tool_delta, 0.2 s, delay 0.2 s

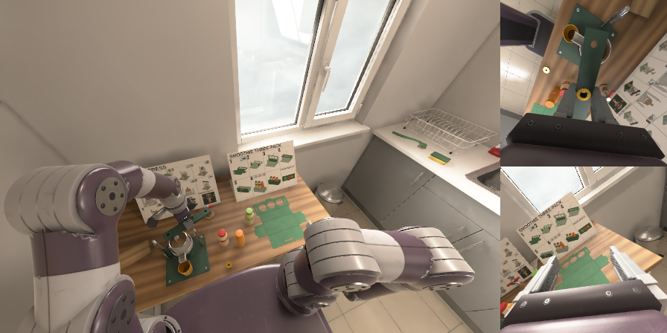R 289 660 308, -8 29 95, 96 29 -1, 94. L -245 618 309, 1 100 1, -62 0 78, 30. Base. Camera 876, 0 71 71, 100 0 0

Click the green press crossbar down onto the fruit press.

R500500499500500500500 L573486513500501536470
